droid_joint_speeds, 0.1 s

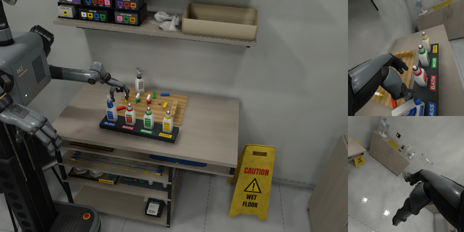R joints -32 78 67 135 92 -89 28, 390 -411 1449, 0 0 -100, 100 0 0, 96, tips 17 -13 122, 29 106 123, 6 107 125, -18 107 121. L joints -41 22 8 127 13 -51 37, 338 432 1036, 10 -13 -99, -84 -55 -1, 61, tips 17 -9 124, 27 -86 125, 6 -87 125, -13 -40 66. Torso joints 918. Base. Camera 859 -987 2051, -11 79 -61, 99 16 4

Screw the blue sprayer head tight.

[0.00, -0.04, 0.02, 0.00, 0.00, -0.02, -0.03, 0.00, 0.000, 0.000, 0.000, 0.000, 0.000, 0.000, 0.000, 0.000, 0.000, 0.000, 0.000, 0.000, -0.16, 0.21, 0.20, 0.24, 0.38, -0.09, -0.11, 0.35, 0.000, 0.000, 0.000, 0.000, 0.000, 0.000, 0.000, 0.000, 0.000, 0.000, 0.000, 0.000, 0.000, 0.000, 0.000, 0.00]
